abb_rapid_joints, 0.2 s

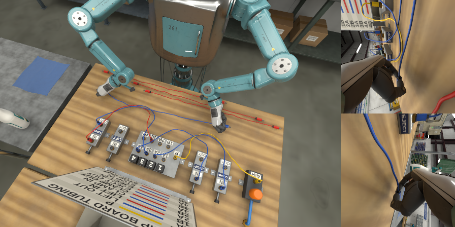R joints 85 35 -122 100 41 -104 88, 433 -357 25, -32 -67 -67, 90 -44 0, 3, tips 18 34 106, 20 58 107, 7 46 62. L joints 85 43 -126 115 21 -99 78, 429 347 26, -3 74 -67, -100 -4 0, 3, tips 19 -33 107, 19 -58 108, 6 -45 62. Torso joints 372. Base. Camera 788 177 806, -39 -14 -91, -33 94 0
T_ROB_R: MoveAbsJ [85.4,35.2,-122.4,99.9,41.5,-103.9,87.8], vmax, fine, tool0;
T_ROB_R: g_MoveTo 3.2;
T_ROB_R: Set_thumb [17.8,33.6,106.4];
T_ROB_R: Set_index [19.7,57.8,107.2];
T_ROB_R: Set_middle [6.6,45.7,62.1];
T_ROB_L: MoveAbsJ [84.6,43.0,-125.6,115.1,20.7,-98.8,78.3], vmax, fine, tool0;
T_ROB_L: g_MoveTo 2.8;
T_ROB_L: Set_thumb [18.8,-33.4,106.9];
T_ROB_L: Set_index [18.6,-57.7,107.9];
T_ROB_L: Set_middle [6.5,-44.8,62.5];
Set_torso [371.8];
Set_base [0.0,0.0,0.0];

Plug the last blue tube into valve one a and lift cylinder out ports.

T_ROB_R: MoveAbsJ [85.4,35.2,-122.5,99.8,41.5,-103.9,87.8], vmax, fine, tool0;
T_ROB_R: g_MoveTo 0.0;
T_ROB_R: Set_thumb [18.5,44.2,100.5];
T_ROB_R: Set_index [20.6,48.7,101.8];
T_ROB_R: Set_middle [6.6,45.7,62.3];
T_ROB_L: MoveAbsJ [84.0,42.7,-125.6,114.4,20.4,-98.5,78.5], vmax, fine, tool0;
T_ROB_L: g_MoveTo 0.0;
T_ROB_L: Set_thumb [19.0,-45.3,99.9];
T_ROB_L: Set_index [20.4,-47.5,102.5];
T_ROB_L: Set_middle [6.5,-44.6,62.2];
Set_base [0.0,0.1,0.0];
